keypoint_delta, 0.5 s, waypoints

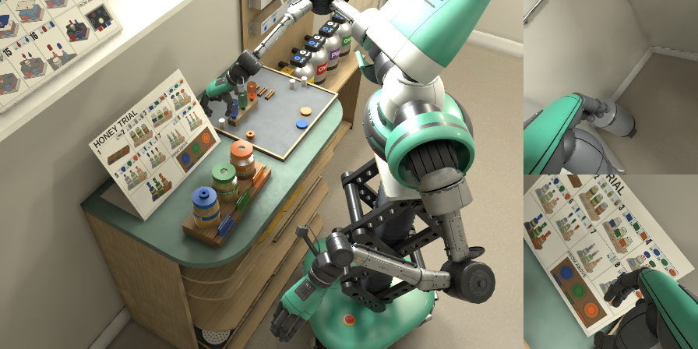R -148 1094 1252, -1 100 0, -99 -1 12, 42, tips 15 18 124, 23 75 125, 7 75 125, -10 40 66, -21 39 60. L 71 1113 550, 1 100 -1, 79 0 61, 96, tips 15 12 123, 21 -106 124, 4 -106 125, -12 -107 122, -28 -104 102. Base. Camera 2083, 0 74 67, 100 1 0

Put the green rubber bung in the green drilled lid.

R514535680498500475505501524t500501500i500500499m500499500r500500499l500500500 L500501500500499500500499500 B500500500
